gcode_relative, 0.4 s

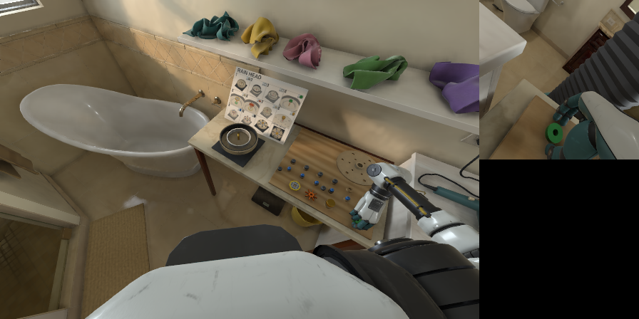R 177 -515 865, 0 0 -100, -78 62 0, 37, tips 15 20 125, 24 73 126, 6 72 125, -10 40 66, -22 39 59. Base. Head -6 56. Camera 60 -14 1549, 56 -6 -82, -11 -99 0

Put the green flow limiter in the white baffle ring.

G91 G1 X0.0 Y0.0 Z0.0 A0.0 B0.0 C0.0 S12.6
M100 (thumb) 0.0 6.0 0.3
M100 (index) 0.1 -7.7 0.1
M100 (middle) 0.0 -7.2 0.0
